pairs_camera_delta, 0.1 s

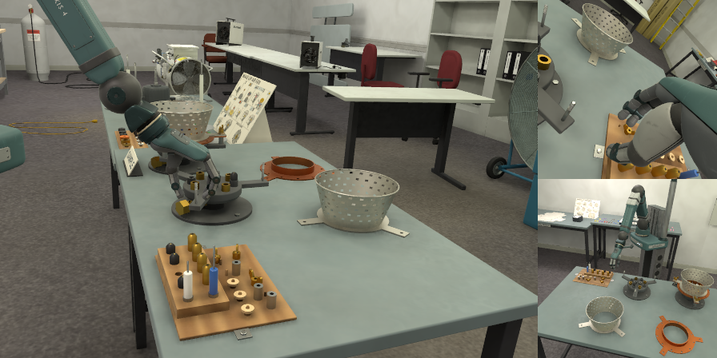R -152 25 968, 2 92 40, 100 -1 -2, 36, tips 15 21 125, 24 72 125, 7 73 125. Base. Camera 459, 5 -94 -32

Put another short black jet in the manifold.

position x=-21 y=+32 z=-40 rotation rx=+0.7 ry=+6.0 rz=+2.6 grip=+1 thumb thumb_x=+0 thumb_y=+0 thumb_z=+0 index index_x=+0 index_y=+0 index_z=+0 middle middle_x=+0 middle_y=+0 middle_z=+0 | base forward=+0 left=+0 turn_left=+0.0
